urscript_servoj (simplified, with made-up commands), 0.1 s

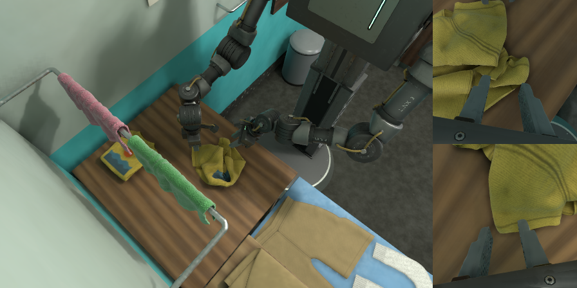R joints 22 5 -1 63 -49 -81 -93, 522 -240 808, 2 3 -100, 63 77 4, 33. L joints 28 3 -77 78 -18 -48 38, 414 -128 834, 33 -45 -83, -87 -49 -8, 36. Torso joints 931. Base. Camera 854 218 1882, -32 -33 -89, -68 73 -2
right: servoj([0.3779, 0.0912, -0.0187, 1.1054, -0.8498, -1.4096, -1.6272])
right: rq_move(179)
left: servoj([0.4910, 0.0577, -1.3471, 1.3586, -0.3087, -0.8325, 0.6717])
left: rq_move(171)
set_torso([0.931])
set_base([0.000, 0.000, 0.0000])

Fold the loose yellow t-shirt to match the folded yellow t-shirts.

right: servoj([0.3788, 0.0895, -0.0086, 1.1014, -0.8601, -1.4056, -1.6347])
left: servoj([0.4691, -0.0099, -1.3142, 1.2750, -0.3332, -0.8249, 0.6999])
